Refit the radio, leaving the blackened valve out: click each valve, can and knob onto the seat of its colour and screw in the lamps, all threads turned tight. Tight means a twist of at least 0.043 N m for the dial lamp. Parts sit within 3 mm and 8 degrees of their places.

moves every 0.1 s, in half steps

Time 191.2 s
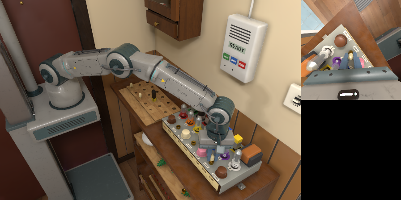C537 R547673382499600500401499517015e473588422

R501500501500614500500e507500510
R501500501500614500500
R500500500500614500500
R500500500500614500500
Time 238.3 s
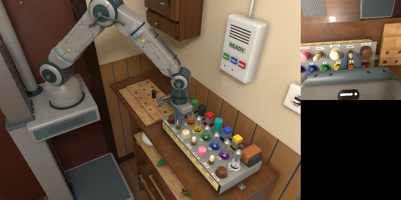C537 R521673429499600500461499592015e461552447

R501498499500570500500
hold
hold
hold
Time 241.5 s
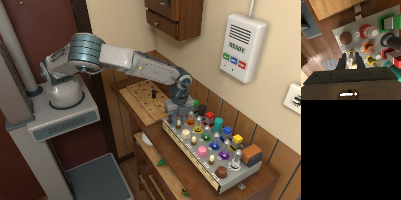C537 R521673429499600500596501529028e449571403

hold
hold
hold
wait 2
R500502500
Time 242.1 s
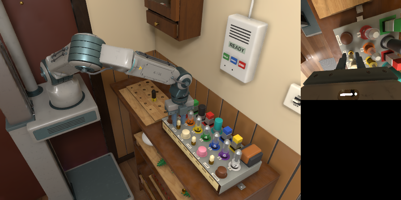C537 R521673429499600500595501530028e449571403

hold
hold
hold
R500500500500500500495
hold
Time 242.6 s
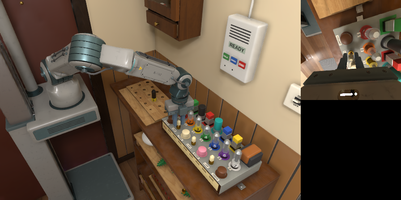C537 R521673429499600500595501530023e449571403

R500500500500500500495
hold
R500500500500500500495
hold
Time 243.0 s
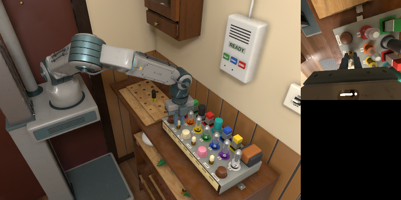C537 R521673429499600500595501530015e449571403

R499500499500500500495
hold
R499500499500526500495
R499500499500570500500
R499500499500602500500e507474526
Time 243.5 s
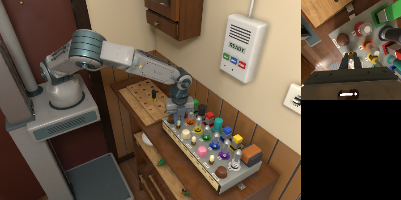C537 R521673429499600500600501507014e449569405

R497500500500612500500
R497500500500614500500e508474533
R497500500499614501500
R497500500499614501500
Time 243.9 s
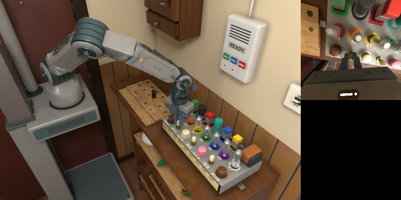C537 R521673429499600500565501424014e451564412

R497498500500614500500e510476534
R497498500500614500500
R497498500499614501500
R497498500499616501500
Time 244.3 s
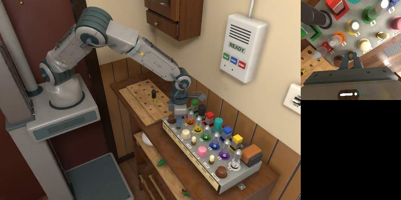C537 R521673429499600500486500401014e453559420

R497498500500616500500e510484537
R497498500500614500500
R497498500499614501500
R499498501499614501500
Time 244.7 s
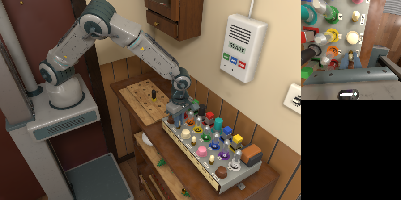C537 R521673429499600500416499445014e456555428

R499498501500614500500e510490537
R499498501500614500500
R499498501500614500500
R499498501500612500500
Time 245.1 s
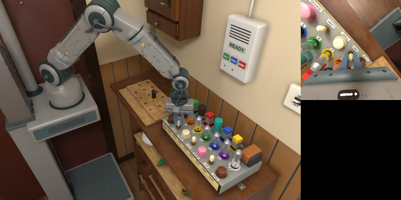C537 R521674429499600500404499527014e458553437

R499498501500612500500e510496534
R499498501500612500500
R500498500500612500500
R500498500500614500500
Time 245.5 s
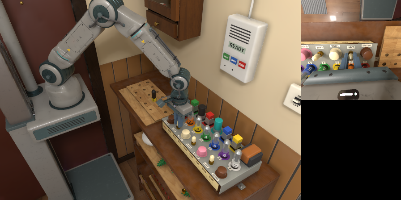C537 R521674429499600500456499590014e460553445

R500498500500614500500
R501498501500588500500
R501498501500542500500
hold
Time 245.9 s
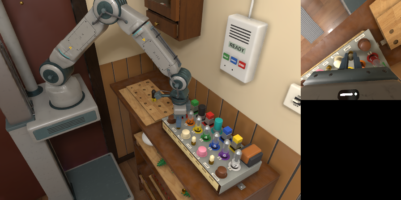C537 R521674429499600500505500600014e462553452

hold
R500496500500498500514
hold
R500500500
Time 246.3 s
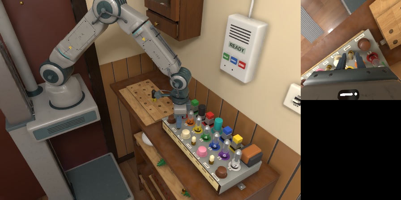C537 R521673429499600500505500600028e462553453

hold
R500500500500492500500
R500500500500454500500
R499500501500412500500
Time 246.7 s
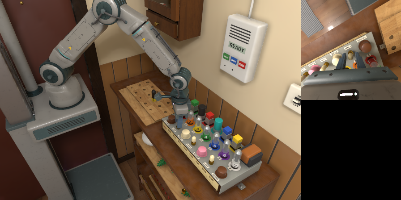C537 R521673430499600500481500598028e462553451

R499500499500392500500
R499500499500388500500e486498455
R500500500500386500500
R500500500500386500500
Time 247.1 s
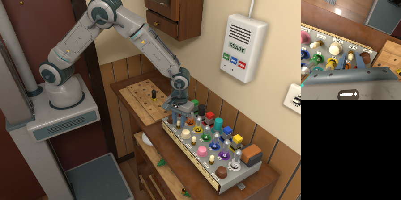C537 R521673429499600500414500551028e460553443

R500500500501388501500
R500500500501388501500e489506456
R500500500500388500500
R499500501500388500500
